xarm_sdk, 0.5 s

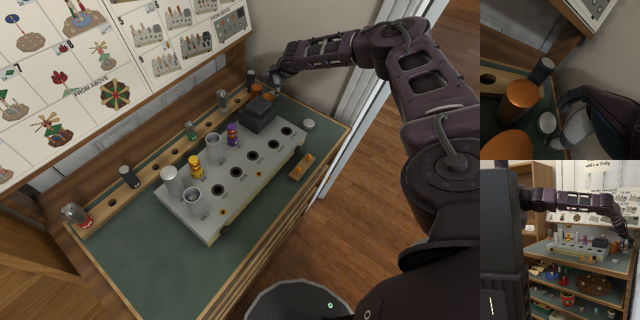R 345 -702 52, -1 1 -100, 45 -89 -1, 50, tips 13 8 104, 20 71 105, 5 70 105, -8 34 55, -18 33 50. Base. Camera 255 -15 614, 17 -54 -83, -96 -29 -1
arm.set_servo_cartesian([344.6, -701.8, 52.4, -179.3, 0.0, 26.9])
arm.set_gripper_position(531)
arm.move_thumb(12.5, 7.7, 104.3)
arm.move_index(19.7, 70.8, 105.3)
arm.move_middle(4.9, 70.4, 105.0)
arm.move_ring(-8.4, 33.9, 55.5)
arm.move_little(-18.1, 32.5, 49.9)
base.move(0.0, 0.0, 0.0)

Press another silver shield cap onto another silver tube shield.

arm.set_servo_cartesian([347.1, -702.0, 53.0, -179.3, 0.0, 27.0])
arm.set_gripper_position(533)
arm.move_thumb(12.8, 7.1, 104.4)
arm.move_index(19.7, 71.5, 105.2)
arm.move_middle(4.1, 70.7, 104.9)
arm.move_ring(-8.4, 33.7, 54.9)
arm.move_little(-17.7, 33.0, 49.6)
base.move(-0.1, 0.0, 0.0)
